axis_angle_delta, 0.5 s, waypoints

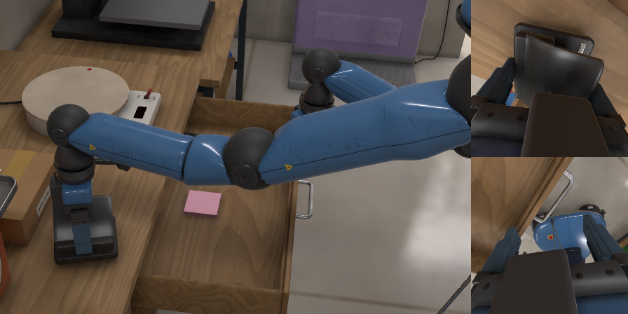R 509 80 168, 0 0 -100, 0 -100 0, 94. L 589 576 172, -5 2 -100, 89 -45 -5, 93. Camera -298 953 1072, 61 -50 -61, -61 -79 4

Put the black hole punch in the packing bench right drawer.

right position: 2.6 -5.1 0.1; rotation: 0.81 -0.59 -0.05 0.1
left position: -1.5 -9.0 2.4; rotation: 0.40 -0.24 -0.89 7.2; gripper: 5.4
